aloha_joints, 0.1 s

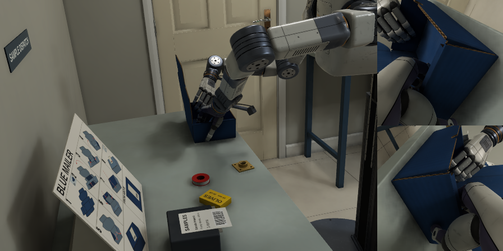R joints 15 33 -8 87 87 -72 -114, 556 -242 837, 57 26 -78, -24 96 14, 6, tips 16 41 121, 21 61 124, 4 62 124, -12 62 121, -28 64 109. L joints 89 18 -129 97 22 -21 38, 531 -24 821, 46 4 -89, -5 100 2, 56, tips 15 -11 125, 21 -80 126, 4 -83 125, -13 -83 122, -27 -86 109. Torso joints 724. Base. Camera 513 1348 1440, 6 -92 -39, -100 -2 -9
[1.547, 0.316, -2.248, 1.698, 0.382, -0.375, 0.658, 0.58, 0.015, -0.011, 0.125, 0.021, -0.080, 0.126, 0.004, -0.083, 0.125, -0.013, -0.083, 0.122, -0.027, -0.086, 0.109, 0.266, 0.582, -0.147, 1.520, 1.511, -1.260, -1.985, 0.06, 0.016, 0.041, 0.121, 0.021, 0.061, 0.124, 0.004, 0.062, 0.124, -0.012, 0.062, 0.121, -0.028, 0.064, 0.109, 0.724, 0.000, 0.000, 0.000]

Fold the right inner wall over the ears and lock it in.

[1.548, 0.292, -2.275, 1.679, 0.403, -0.370, 0.652, 0.60, 0.014, -0.011, 0.125, 0.025, -0.083, 0.126, 0.004, -0.083, 0.125, -0.013, -0.084, 0.122, -0.028, -0.085, 0.109, 0.289, 0.568, -0.129, 1.440, 1.594, -1.310, -2.078, 0.00, 0.016, 0.060, 0.113, 0.020, 0.047, 0.118, 0.005, 0.053, 0.120, -0.012, 0.056, 0.119, -0.027, 0.061, 0.108, 0.723, 0.000, 0.000, 0.000]
